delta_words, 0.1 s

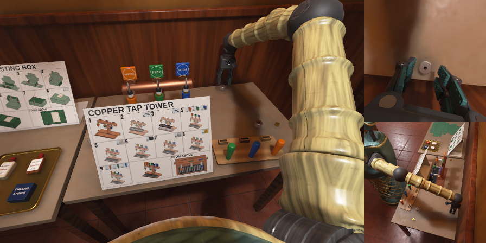R 260 530 922, 0 100 0, -100 0 1, 53. Base. Camera 1322, 0 69 72, 100 0 0

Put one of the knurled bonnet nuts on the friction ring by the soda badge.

R left 1 down 5 away 1 tipaway 0 B500500500
